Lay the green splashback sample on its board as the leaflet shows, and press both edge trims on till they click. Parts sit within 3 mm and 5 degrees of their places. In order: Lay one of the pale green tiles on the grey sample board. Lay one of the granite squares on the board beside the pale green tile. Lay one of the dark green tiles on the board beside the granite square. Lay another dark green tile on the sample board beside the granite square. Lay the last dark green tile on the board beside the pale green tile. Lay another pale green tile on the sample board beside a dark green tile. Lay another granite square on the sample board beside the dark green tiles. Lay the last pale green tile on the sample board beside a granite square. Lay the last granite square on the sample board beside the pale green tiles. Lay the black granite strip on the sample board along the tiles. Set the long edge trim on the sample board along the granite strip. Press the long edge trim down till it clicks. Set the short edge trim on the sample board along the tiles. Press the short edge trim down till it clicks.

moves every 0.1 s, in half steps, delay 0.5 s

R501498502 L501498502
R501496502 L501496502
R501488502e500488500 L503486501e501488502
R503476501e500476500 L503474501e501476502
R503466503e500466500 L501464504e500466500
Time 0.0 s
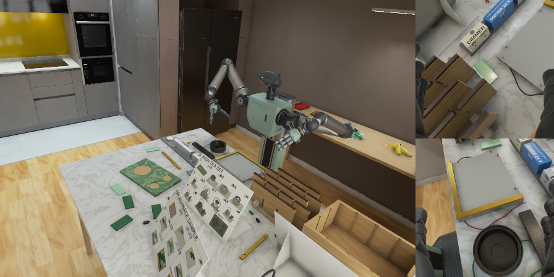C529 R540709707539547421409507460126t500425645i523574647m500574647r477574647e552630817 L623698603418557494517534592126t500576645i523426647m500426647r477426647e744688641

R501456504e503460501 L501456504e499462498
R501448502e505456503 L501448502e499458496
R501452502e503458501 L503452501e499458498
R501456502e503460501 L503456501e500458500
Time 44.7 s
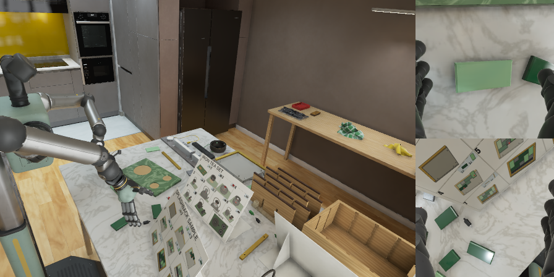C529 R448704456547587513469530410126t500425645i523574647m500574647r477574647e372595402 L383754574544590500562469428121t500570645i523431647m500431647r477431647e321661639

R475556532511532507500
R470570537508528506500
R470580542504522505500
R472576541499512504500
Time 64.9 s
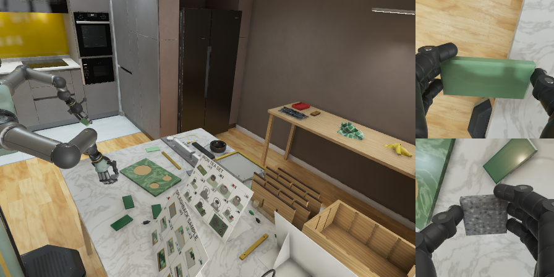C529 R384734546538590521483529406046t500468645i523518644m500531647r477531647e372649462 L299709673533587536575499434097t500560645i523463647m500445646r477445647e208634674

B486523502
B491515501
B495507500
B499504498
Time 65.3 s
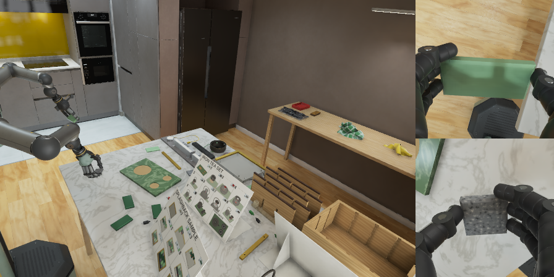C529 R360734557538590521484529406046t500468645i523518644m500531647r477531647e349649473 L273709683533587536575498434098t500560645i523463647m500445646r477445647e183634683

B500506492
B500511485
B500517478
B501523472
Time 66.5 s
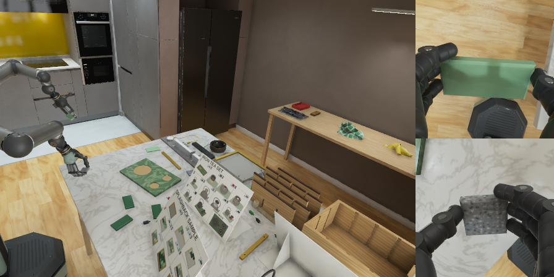C529 R341734556540590517473529408046t500468645i523518644m500531647r477531647e320649474 L270709691537587532567499426098t500560645i523463647m500445646r477445647e180634703

B504558425
B504560424
B504563421
B504563419
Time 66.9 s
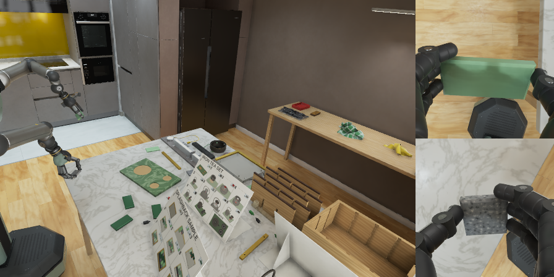C529 R330734549542590509457529414046t500468645i523518644m500531647r477531647e296649472 L284709694542587525553499415098t500560645i523463647m500445646r477445647e198634721

B505564417
B505565416
B505565417
B505566417
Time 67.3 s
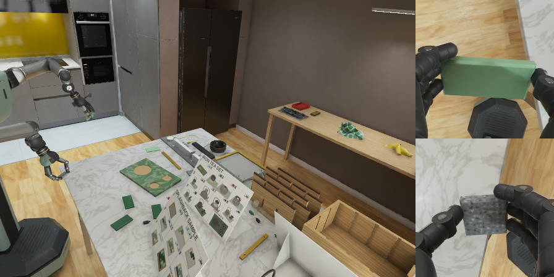C529 R315734543543590500439529426046t500468645i523518644m500531647r477531647e264649476 L303709695547587515533499405098t500560645i523463647m500445647r477445647e225634741

B505566417
B505564418
B505561422
B504559424
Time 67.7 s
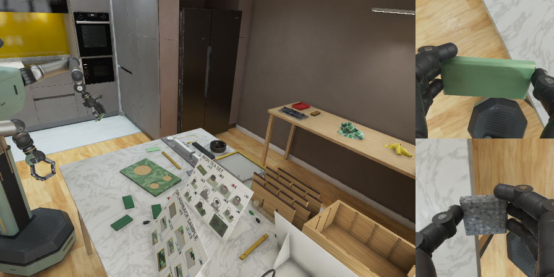C529 R297734540542590489423529444046t500468645i523518644m500531647r477531647e230649488 L323709690549587503508499400098t500560645i523463647m500445647r477445647e259634754

B504557427
B503554431
B503551435
B503548439
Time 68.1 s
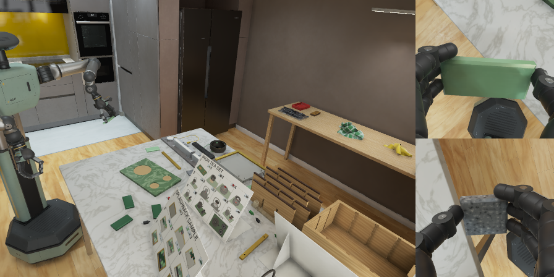C529 R281734542538590480412529462046t500468645i523518644m500531647r477531647e201649508 L339709682548587492486499401098t500560645i523463647m500445647r477445647e295634759

B503545443
B502540449
B501535455
B501530461
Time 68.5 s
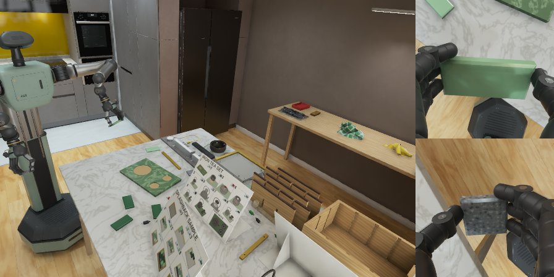C529 R263734548532590471405529486046t500468645i523518644m500531647r477531647e180649532 L356709669545587480461499408098t500560645i523463647m500445647r477445647e328634755

B501526467
B500521473
B500515481
B500510487
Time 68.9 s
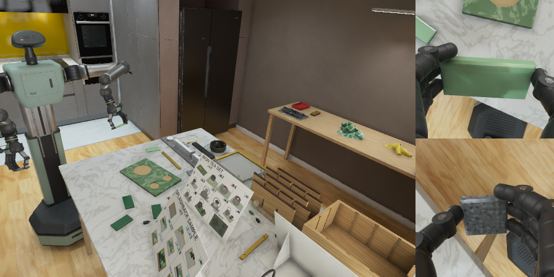C529 R253734555526590466404529502046t500468645i523518644m500531647r477531647e168649553 L365709658541587472446499416098t500560645i523463647m500445647r477445647e352634747

B500505494
hold
hold
hold
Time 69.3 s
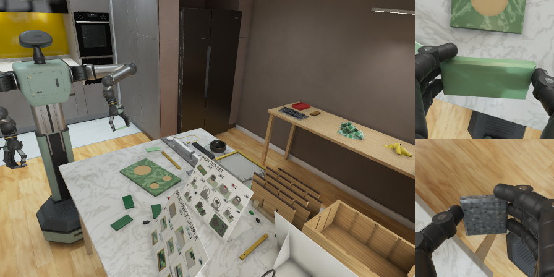C529 R247734559522590463405529513046t500468645i523518644m500531647r477531647e162649567 L369709650537587468437499422098t500560645i523463647m500445647r477445647e366634741

Rr500485496
hold
hold
hold
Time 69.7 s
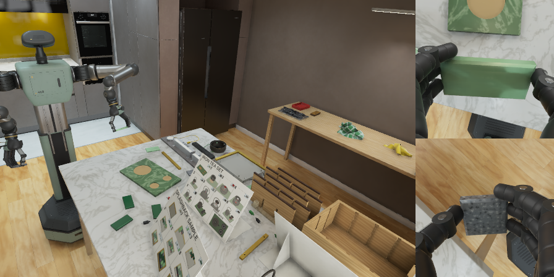C529 R245734560522590463405529515046t500468645i523518644m500531647r477531647e161649570 L370709649537587467435499424098t500560645i523463647m500445647r477445647e369634739

hold
hold
B500501500
B500505500
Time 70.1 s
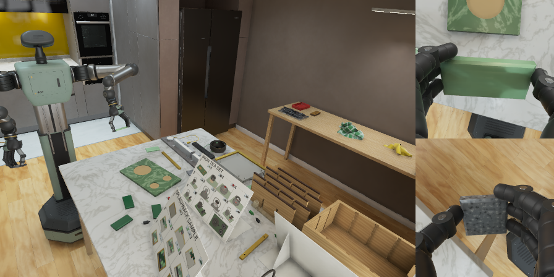C529 R245734560522590463405529515046t500468645i523518644m500531647r477531646e161649570 L370709648537587467435499424098t500560645i523463647m500445647r477445647e369634739

B500510500
B500514500
B500518500
B500523500
B500528500
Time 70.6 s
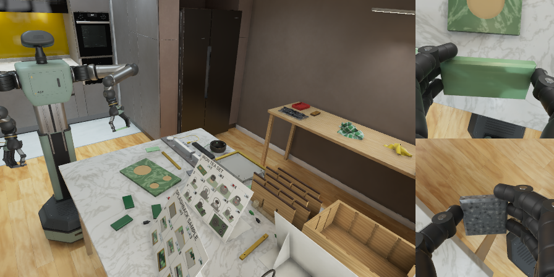C529 R245735560522590463405529515046t500468645i523518644m500531647r477531646e161649570 L370709648537587467435499424098t500560645i523463647m500445647r477445647e369634739

B500532499
B500536499
B500539500
B501543500
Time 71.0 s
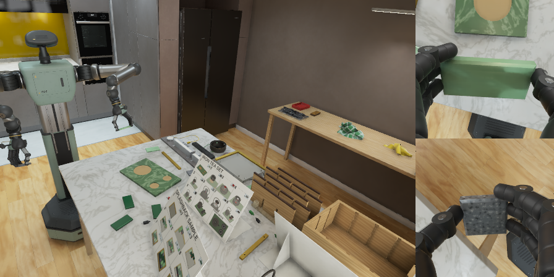C529 R251735564522590463405529515046t500468645i523518644m500531647r477531646e166649574 L375709653537587468435499424098t500560645i523463647m500445647r477445647e373634743

B501547500
B500549500
B500554500
B500556499
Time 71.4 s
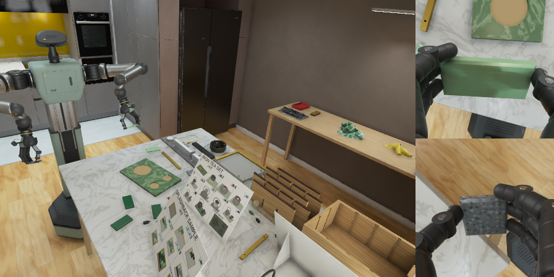C529 R262735573522590463405529515046t500468645i523518644m500531647r477531646e176649582 L386709661537587467435499424098t500560645i523463647m500445647r477445647e384634751

B500560499
B500562500
B501564500
B501566499
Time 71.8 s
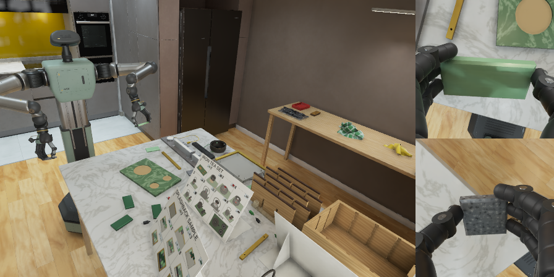C529 R279735586522590463405529515046t500468645i523518644m500531647r477531646e192649594 L403709674537587467435499424098t500560645i523463647m500445647r477445647e400634763

B500568499
B500569500
B500571500
B500572499
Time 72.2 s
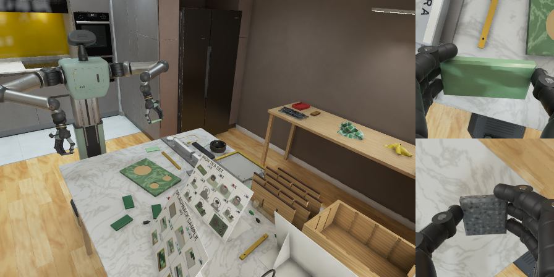C529 R299735602522590463405529515046t500468645i523518644m500531647r477531646e212649610 L424709690537587467435499424098t500560645i523463647m500445647r477445647e421634779

B500572499
B501574500
B501573500
B500573499
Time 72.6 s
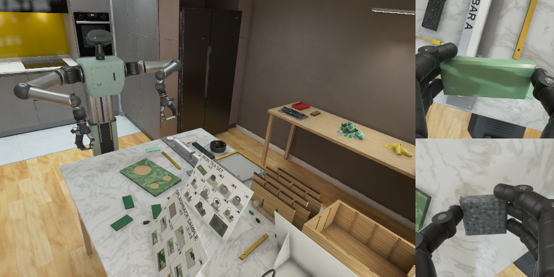C529 R323735620522590463405529515046t500468645i523518644m500531647r477531646e236649628 L448709708537587467435499424098t500560645i523463647m500445647r477445647e444634796

B500572499
B500572500
B500572500
B501570499
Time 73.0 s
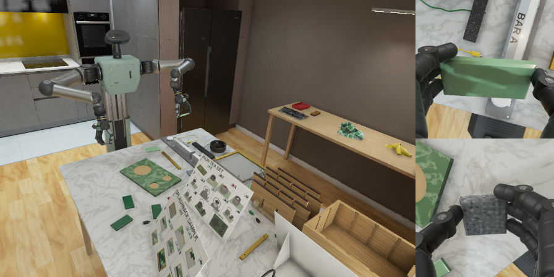C529 R348734640522590462406529515046t500468645i523518644m500531647r477531646e261649648 L473709727537587467435499424098t500560645i523463647m500445647r477445647e470634815

B501567499
B500567500
B500565500
B500561500
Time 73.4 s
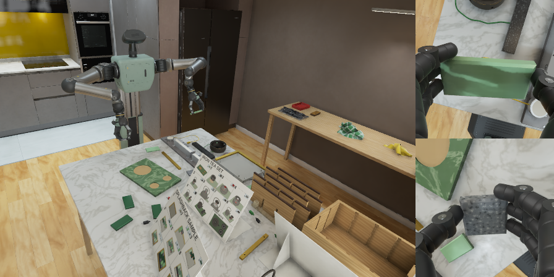C529 R373735659521590462406529515046t500468645i523518644m500531647r477531646e286649667 L498709746537587467435499424098t500560645i523463647m500445647r477445647e495634834

B500559499
B500556499
B501553500
B501551500
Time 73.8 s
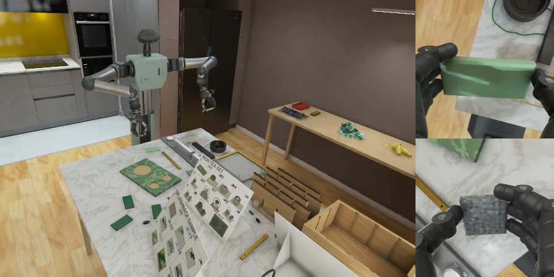C529 R394735675521590462406529516046t500468645i523518644m500531647r477531646e310649685 L519709762536587467435499424098t500560645i523463647m500445647r477445647e519634852

B500548500
B500544499
B500540499
B500536500
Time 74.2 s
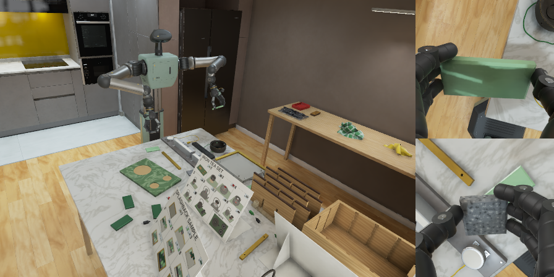C529 R417734693521590462406529516046t500468645i523518644m500531647r477531646e331649701 L543709779536587467435499424098t500560645i523463647m500445647r477445647e540634868

B500532500
B500528500
B500523500
B500519500
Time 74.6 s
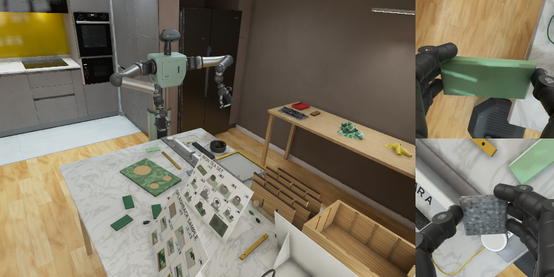C529 R434734705521590462406529516046t500468645i523518644m500531647r477531646e347649714 L559709791536587467434498425098t500560645i523463647m500445647r477445647e557634880

B500515500
B500510500
B500505500
B501503499
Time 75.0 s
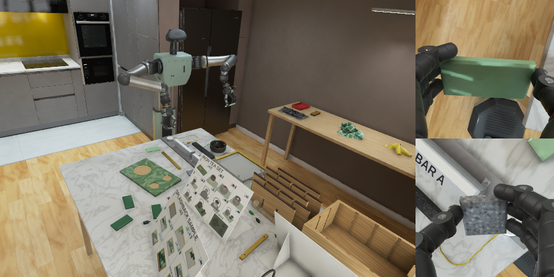C529 R444734713521590462406529516046t500467645i523518644m500531647r477531646e359649723 L570709799536587467434499424098t500560645i523463647m500445647r477445647e569634889

B501503497
B502506495
B504511492
B506515488
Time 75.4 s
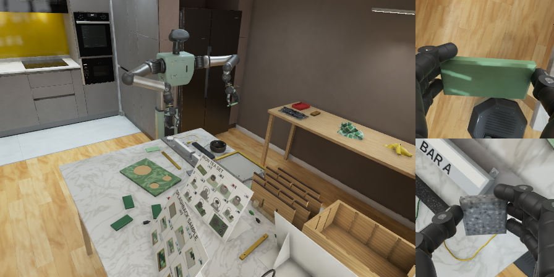C529 R449734716521590462406529516046t500468645i523518644m500531647r477531646e364649727 L574709803536587467434498425098t500560645i523463647m500445647r477445647e574634893

B507519485
B508523482
B509527479
B511529476
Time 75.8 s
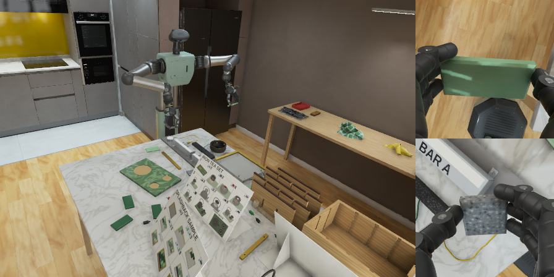C529 R449735716521590462406529517046t500468645i523518644m500531647r477531646e365649728 L575709801536587467434499425098t500560645i523463647m500445647r477445647e576634893

B513533473
B514536470
B515540468
B516543465
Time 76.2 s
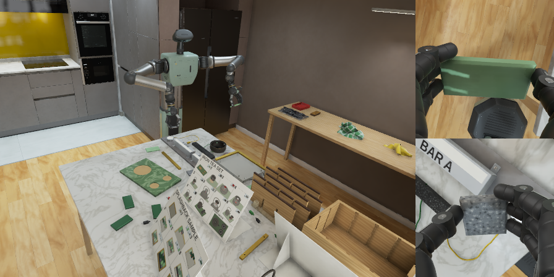C529 R451735719519590461407529522046t500468645i523518644m500531647r477531646e368649734 L582709797534587465430499429098t500560645i523463647m500445647r477445647e586634889

B517546462
B519549461
B521553458
B521555455
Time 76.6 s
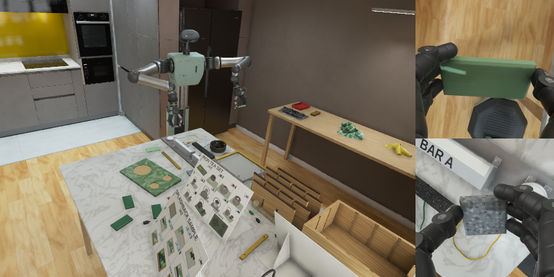C529 R454735722516590460409529529046t500468645i523518644m500531647r477531646e372649743 L591709789531587462424499435098t500560645i523463647m500445647r477445647e602634880

B522556454
B523558453
B524560451
B525563449
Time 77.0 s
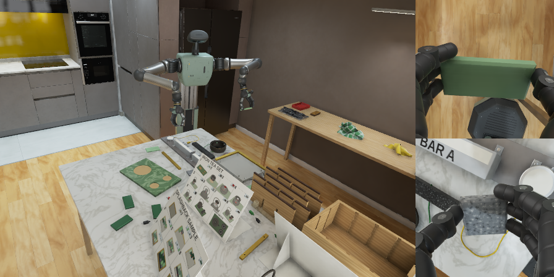C529 R460734726511590458413529540046t500467645i523518644m500531647r477531646e380649756 L603709777527587459417499444098t500560645i523463647m500445647r477445647e625634866

B526565447
B526566446
B527567445
B527568445
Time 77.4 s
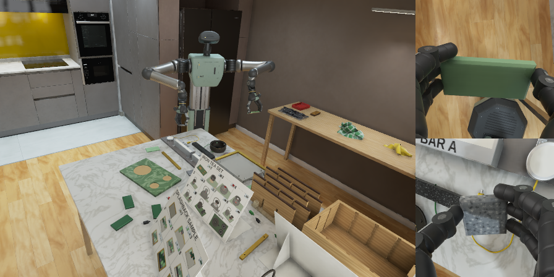C529 R467734730505590457420529552046t500468645i523518644m500531647r477531646e393649771 L617709760520587455410499457098t500560645i523463647m500445647r477445647e650634846

B528569444
B528569443
B528569443
B528568444
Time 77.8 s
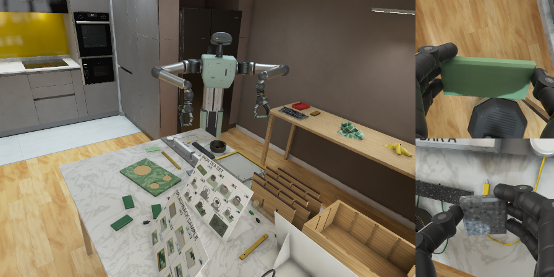C529 R476734733498590457429529564046t500467645i523518644m500531647r477531646e409649786 L628709738513587453404499472098t500560645i523463647m500445647r477445647e674634818

B529570443
B528569443
B527568444
B527569444
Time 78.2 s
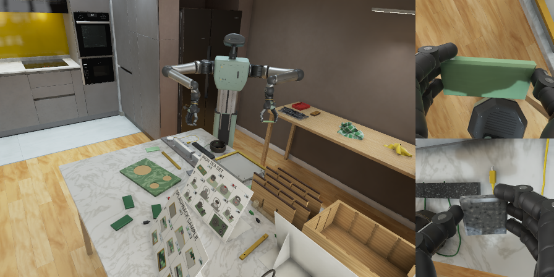C529 R485734735490590458441529576046t500468645i523518644m500531647r477531646e428649798 L636709713504587451401499489098t500560645i523463647m500445647r477445647e696634784

B527567446
B527566446
B526564448
B525562449
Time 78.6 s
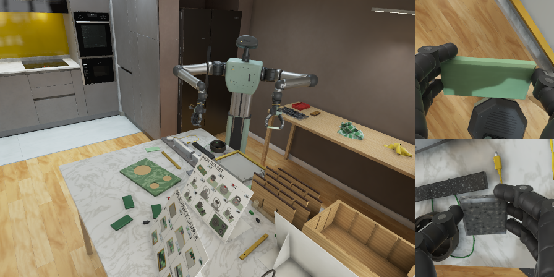C529 R495734734483590460455529585046t500467645i523518644m500531647r477531646e450649807 L640709687496587451400499506098t500560645i523463647m500445647r477445647e710634747

B524561450
B523559451
B522557453
B522555455
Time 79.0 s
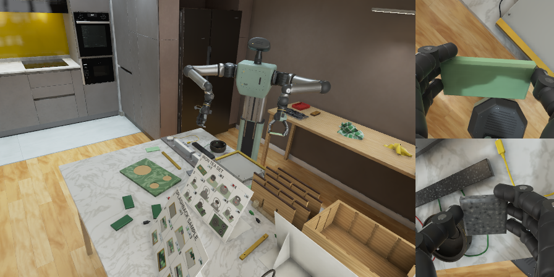C529 R505734733476590464470529591046t500467645i523518644m500531647r477531646e472649812 L640709662488587452403499523098t500560645i523463647m500445647r477445647e719634709

B520553458
B519549460
B518547462
B517543465
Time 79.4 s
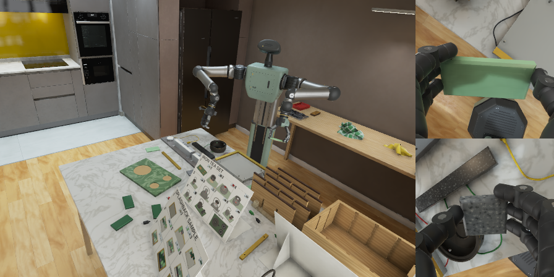C529 R512734730471590468484529594046t500467645i523518644m500531647r477531646e492649813 L635709640481587455407499537098t500560645i523463647m500445647r477445647e721634674

B515541467
B514537470
B512534473
B511530475
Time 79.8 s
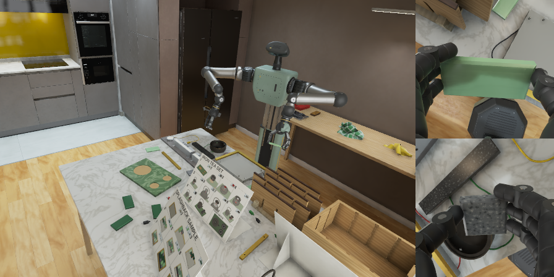C529 R519734727467590472496529596046t500467645i523518644m500531647r477531646e510649812 L629709622475587458413499549098t500560645i523463647m500445647r477445647e718634643

B510527478
B509523481
B507519485
B505515488
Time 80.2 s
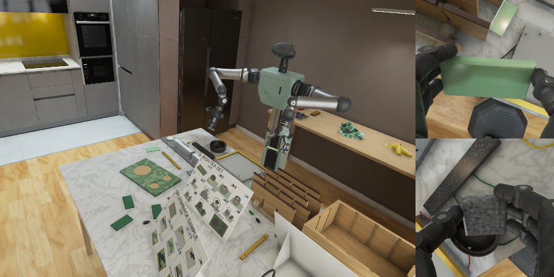C529 R523734724465590475506529596046t500467645i523518644m500531647r477531646e524649809 L623709608471587460418499557098t500560645i523463647m500445647r477445647e714634620

B504512491
B503508494
hold
Rt500517496m500484495
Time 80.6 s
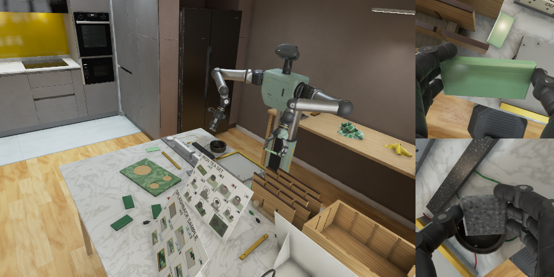C529 R526734722463590477512529595046t500467645i523518644m500531647r477531646e533649807 L618709600468587462422499562098t500560645i523463647m500445647r477445647e709634605

hold
hold
hold
hold
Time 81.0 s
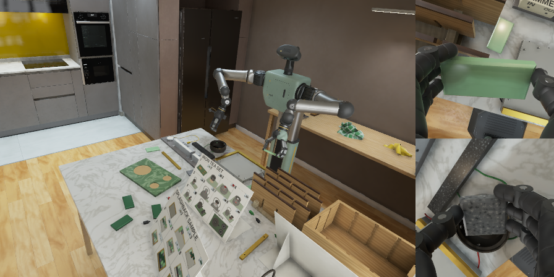C529 R527734721463590478514529595046t500467645i523518644m500531647r477531646e536649805 L616709597468587463423499564098t500560645i523463647m500445647r477445647e707634599

L498504511505492503500e487492498
L490510527511484507500e474484498
L484514539514478510500e463488498
L480518547516472511500
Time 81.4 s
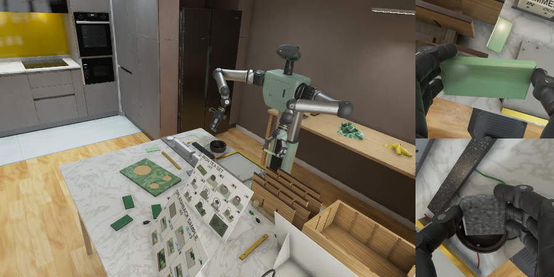C529 R527734721463590478514529595046t500467645i523518644m500530646r477530646e536649805 L616709597468587463423499564098t500560645i523463647m500445647r477445647e707634598

L481522551516470511500
L481520549516470511500
L482522548518470511500
L482522548519470513500
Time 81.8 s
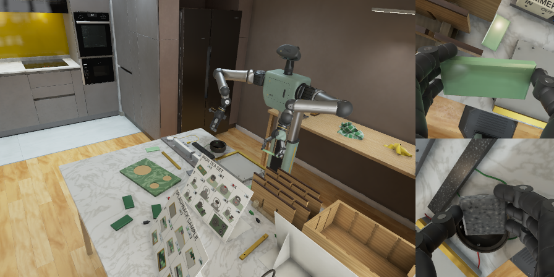C529 R527734721463590478514529595046t500467645i523518644m500530646r477530646e536649805 L615711601468588465418493557098t500560645i523463647m500445647r477445647e705632598

L481524549519470513500
L481526549520470510500
L482526546520470508500
L482528546518470509500e454512503
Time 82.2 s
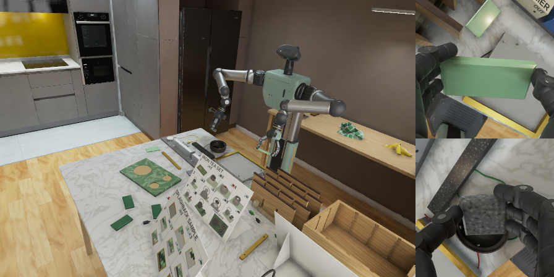C529 R527735721463590478514529595046t500467645i523518644m500530646r477530646e536649805 L610716611467589469409479536098t500560645i523463647m500445647r477445647e695632597

L480530547518470509500e457512504
L481534549520470508500
L482534548520470508500
L482534548521470506500
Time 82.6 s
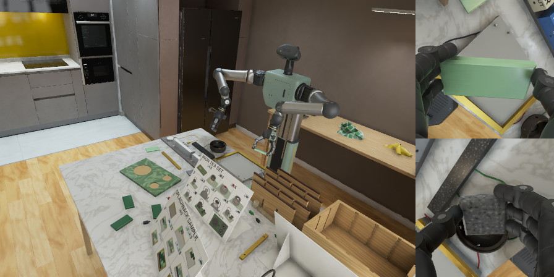C529 R527734721463590478514529595046t500467645i523518644m500530646r477530646e536649805 L605722622466591476406468510098t500560645i523463647m500445647r477445647e687635597

L482536546521470506500
L480538547521470506500
L478540548520470504500
L474538547519472500500
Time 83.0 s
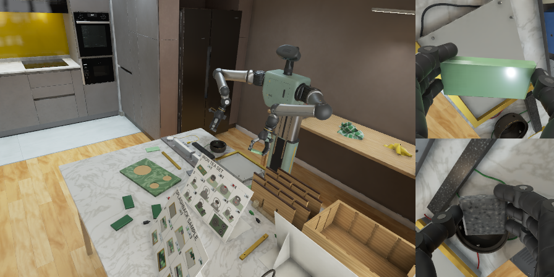C529 R527735721463590478514529595046t500467645i523518644m500530646r477530646e536649805 L600730632466592481409463483098t500560645i523463647m500445647r477445647e677639598

L465538546516478490500
L455538543515484482500
L453536537511490475500
L455528528508496474500e415506548
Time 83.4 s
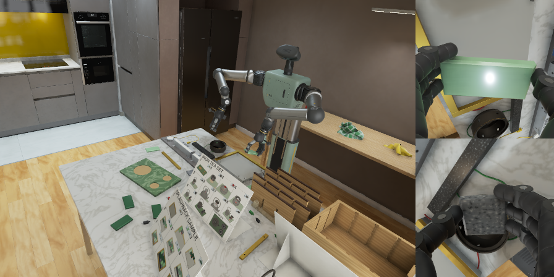C529 R527734721463590478514529595046t500467645i523518644m500530646r477530646e536649805 L596738643466593488417464457098t500560645i523463647m500445647r477445647e669646600

L458524525506500475500
L463520521504502475500
L472518518504502480500
L480510511504500486500
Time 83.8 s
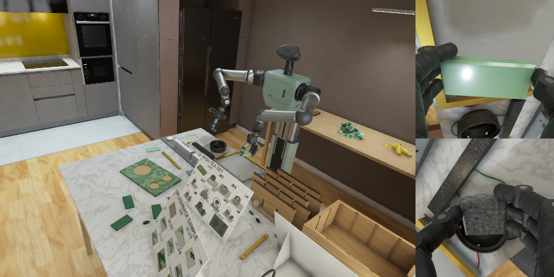C529 R527735721463590478514529595046t500467645i523518644m500530646r477530646e536649805 L587748652477597495422478441098t500560645i523463647m500445647r477445647e655652605

L491504505
hold
L504498499
hold
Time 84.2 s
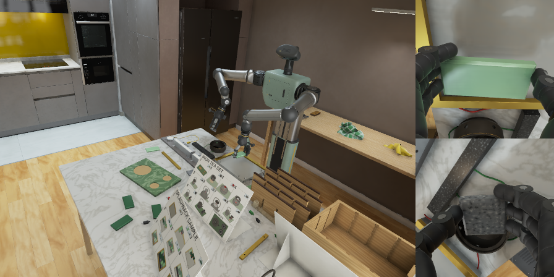C529 R527735721463590478514529595046t500467645i523518644m500530646r477530646e536649805 L578753658496600499420497440098t500560645i523463647m500445647r477445647e637654616

hold
hold
L492504515
L482510529
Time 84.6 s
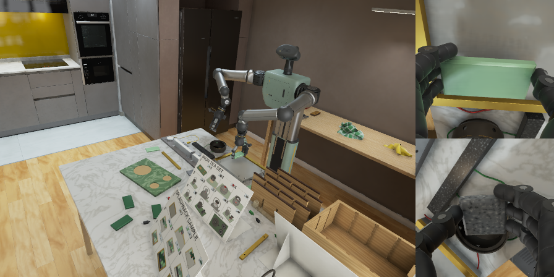C529 R527735721463590478514529595046t500467645i523518644m500530646r477530646e536649805 L576755659501600501420501440098t500560645i523463647m500445647r477445647e632655621

L476516536500502500500
L478520535
L485524524498502501500
L493524511
